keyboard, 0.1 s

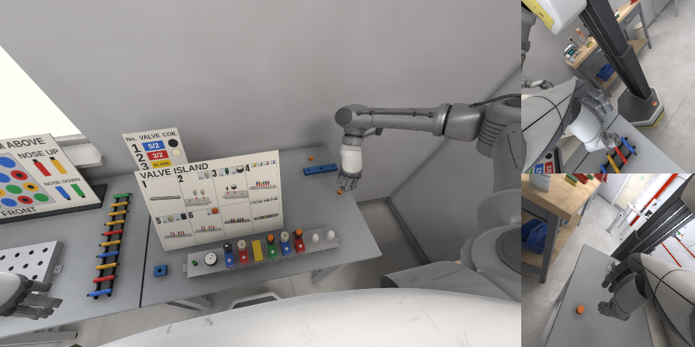R 306 648 424, -1 100 0, -11 0 -99, 28, tips 15 29 134, 26 73 136, 6 72 136, -11 43 71. L -493 550 38, 0 100 0, -98 0 18, 45, tips 14 -20 134, 26 -81 136, 6 -81 135, -11 -44 71. Base. Head -11 54. Camera 753, 0 81 58, 100 0 0

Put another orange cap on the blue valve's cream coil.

R> d4 f12 w4
